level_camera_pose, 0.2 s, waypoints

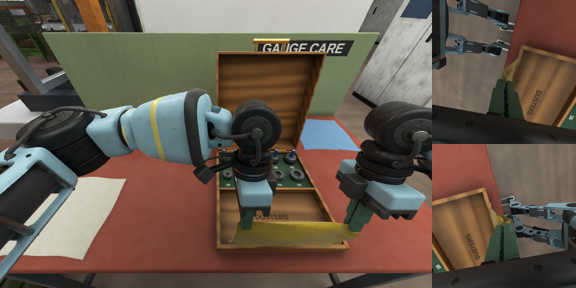R 284 341 140, 0 95 -30, -1 -30 -95, 2. L 62 339 144, 1 95 -30, 0 30 95, 3. Base. Head 0 41. Camera 517, 0 66 75, 100 0 0
R571585285500595470499470405002 L516585286501595470500530595003 B500500500 E500500

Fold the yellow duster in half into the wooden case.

R571588279500595469499469405002 L516587280501594466500534594006
